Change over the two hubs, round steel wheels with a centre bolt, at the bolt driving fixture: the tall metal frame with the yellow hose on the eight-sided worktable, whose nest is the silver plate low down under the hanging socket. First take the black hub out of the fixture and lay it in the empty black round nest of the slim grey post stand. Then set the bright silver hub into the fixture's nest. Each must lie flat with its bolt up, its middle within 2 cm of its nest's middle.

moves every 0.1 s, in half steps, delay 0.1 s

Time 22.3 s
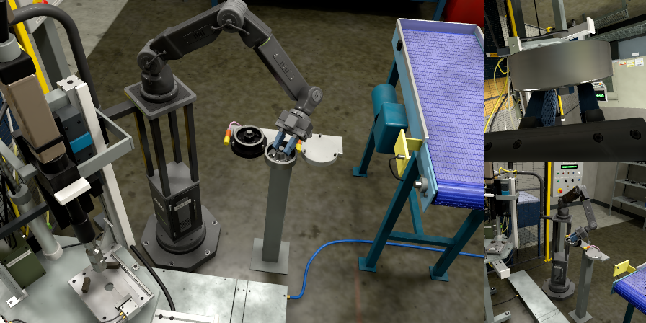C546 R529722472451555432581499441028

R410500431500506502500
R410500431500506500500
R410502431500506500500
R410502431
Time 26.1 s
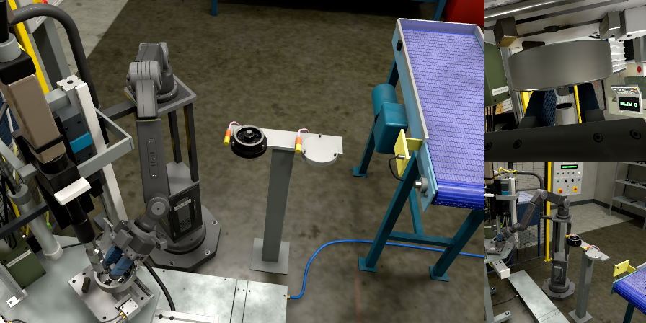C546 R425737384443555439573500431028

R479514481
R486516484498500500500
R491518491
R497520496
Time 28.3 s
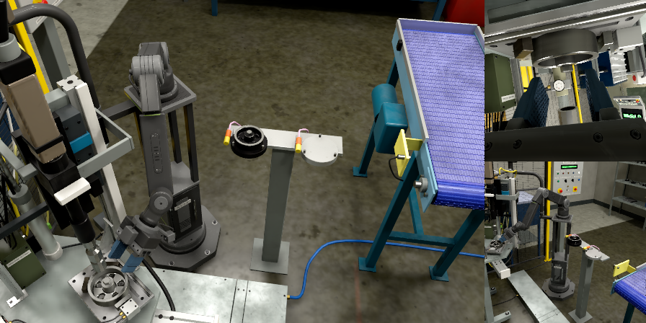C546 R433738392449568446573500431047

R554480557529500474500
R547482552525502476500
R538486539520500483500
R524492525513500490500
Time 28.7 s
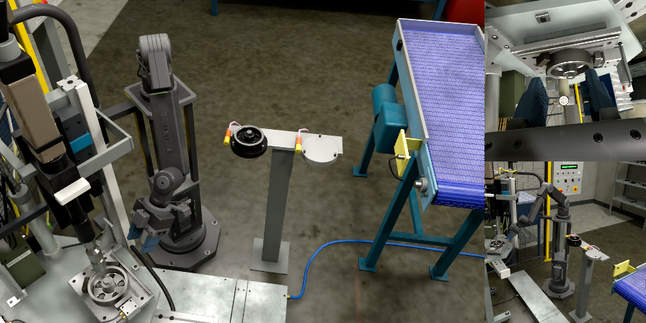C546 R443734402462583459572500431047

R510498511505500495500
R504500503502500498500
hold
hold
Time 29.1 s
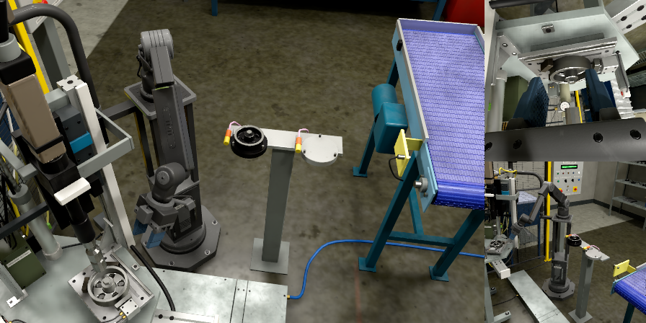C546 R444733404464585462573500431047

hold
hold
R498502500
hold
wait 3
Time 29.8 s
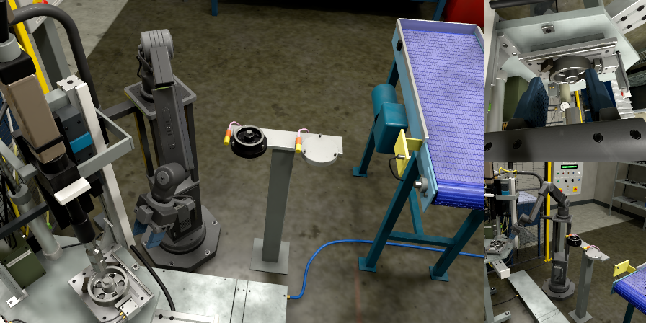C546 R444734404464585462572500431047

hold
hold
hold
hold
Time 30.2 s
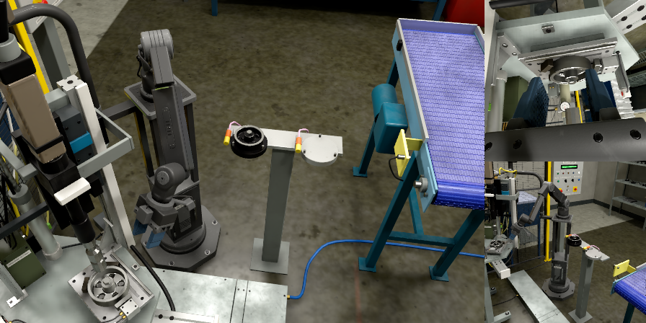C546 R444734404464585462572500431047

hold
hold
hold
hold
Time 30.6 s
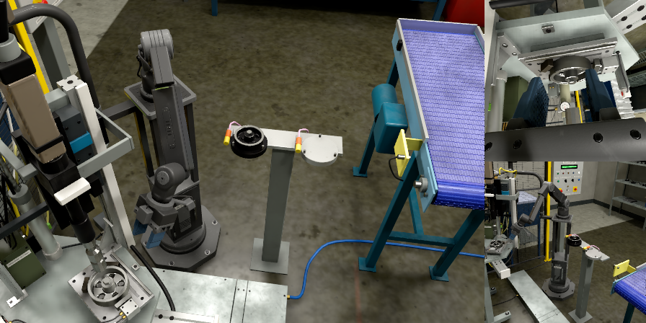C546 R444734404464585462572500431047

done
